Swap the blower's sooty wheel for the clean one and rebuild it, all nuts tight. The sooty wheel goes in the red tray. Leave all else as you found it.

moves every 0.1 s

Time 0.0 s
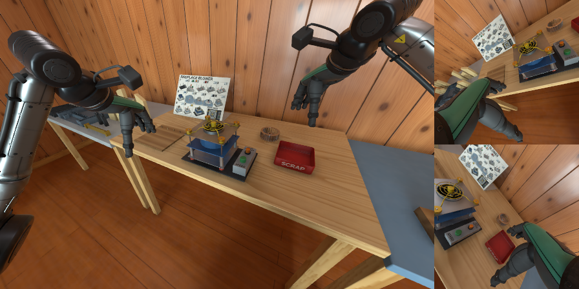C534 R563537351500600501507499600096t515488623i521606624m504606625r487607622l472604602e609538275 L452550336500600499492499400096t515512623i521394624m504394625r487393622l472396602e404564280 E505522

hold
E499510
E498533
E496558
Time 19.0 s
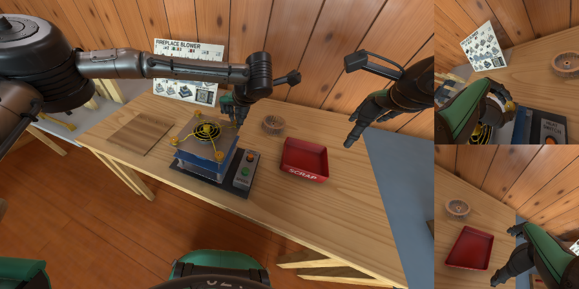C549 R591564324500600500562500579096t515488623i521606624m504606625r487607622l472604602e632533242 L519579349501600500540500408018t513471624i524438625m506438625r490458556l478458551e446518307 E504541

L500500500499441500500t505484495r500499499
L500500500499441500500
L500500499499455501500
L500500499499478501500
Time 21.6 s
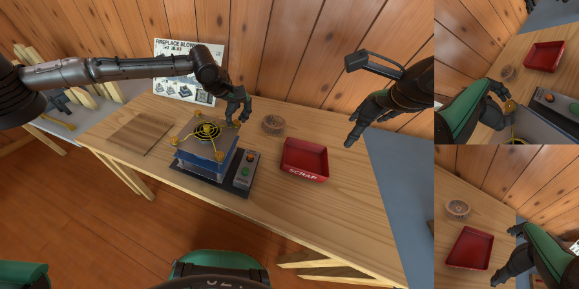C549 R591564324500600500562500579096t515488623i521606624m504606625r487607622l472604602e632533242 L519579349499600500419499442033t515477624i524429626m506429625r490459566l478460559e422524303 E504541

L499500501499542500500e509516505
L500500500499545500500
L501500500500550500500
L500501500500554500500e545513512
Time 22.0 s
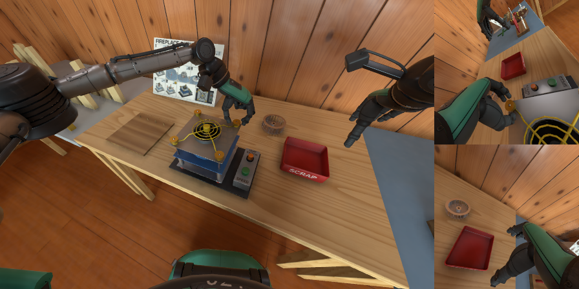C549 R591563324500600500562500579096t515488623i521606624m504606625r487607622l472604602e632533241 L519578349499600500401499514033t515477624i524429626m506429625r490459566l478460559e430532305 E504541

L500501500500557501500
L501500499500555501500
L501500498499548501500
L500500499499543501500
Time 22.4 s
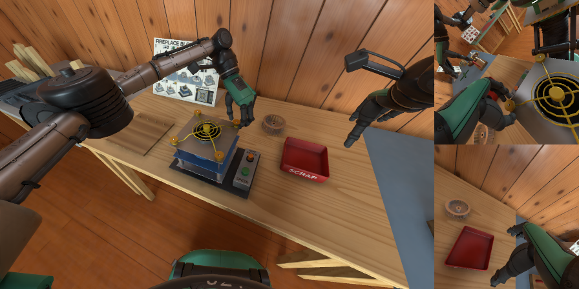C549 R591563324500600500562500579096t515488623i521606624m504606625r487607622l472604602e632533241 L519578349501600500440501580033t515477624i524429626m506429625r490459566l478460559e455533308 E504541

L500500499500531502500
L500500498501514502500
hold
L498500500
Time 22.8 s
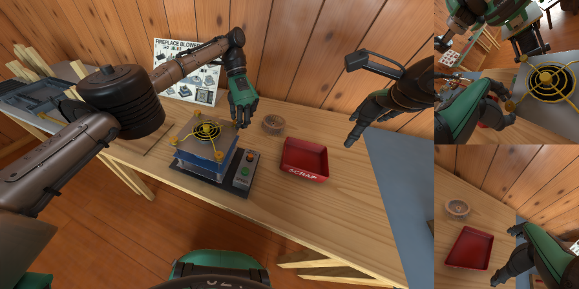C549 R591563324500600500562500579096t515488623i521606624m504606625r487607622l472604602e632533242 L519578349501600500465500594033t515477624i524429626m506429625r490459566l478460559e468532306 E504541

Li500502500m500501500
Lt500496500i500506500m500505500
L500499500
Lt500496500i500506500m500505500
